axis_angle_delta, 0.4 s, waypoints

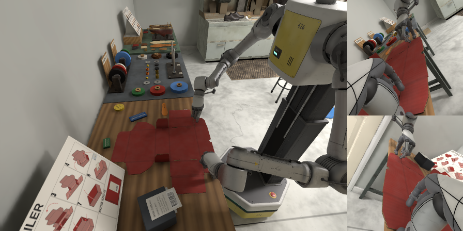R 467 -56 9, 8 23 -97, 30 92 24, 27, tips 15 20 121, 17 81 123, 7 47 80, -11 43 72. L 468 277 9, 8 -22 -97, -30 92 -24, 28, tips 15 -20 121, 17 -81 124, 7 -47 80, -11 -44 71. Base. Camera 636 709 715, -2 -76 -65, -100 5 -2

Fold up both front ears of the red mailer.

right position: 0.0 1.0 0.0; rotation: 0.98 -0.18 0.00 2.2; gripper: 1.8; thumb: 0.0 0.0 0.1; index: 0.0 -0.1 0.0; middle: 0.0 0.0 0.0; ring: 0.0 0.0 0.0
left position: 0.0 -1.0 0.0; rotation: -0.94 -0.35 -0.02 2.1; gripper: 1.8; thumb: 0.0 -0.1 0.1; index: 0.0 0.0 0.0; middle: 0.0 0.0 0.0; ring: 0.0 0.0 0.0
base: 0.0 0.0 0.0
